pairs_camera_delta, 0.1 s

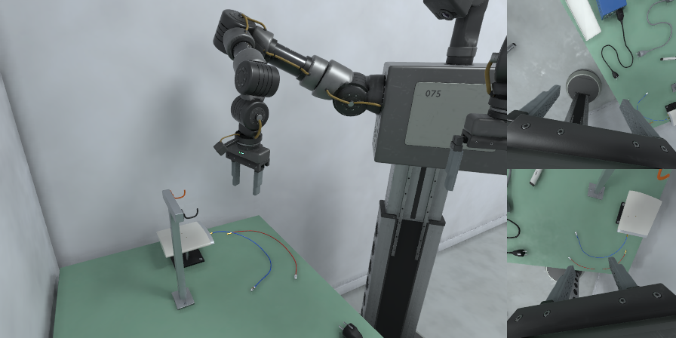R -20 45 851, -5 88 48, -78 -33 52, 61. L 406 31 535, 0 92 38, -95 -11 28, 110. Base. Camera 696, 0 -92 -38

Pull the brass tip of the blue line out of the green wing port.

R: position x=-22 y=+27 z=+45 rotation rx=+1.0 ry=+5.0 rz=+3.7 grip=-6 | L: position x=+0 y=+0 z=+0 | base forward=+0 left=+0 turn_left=+0.0
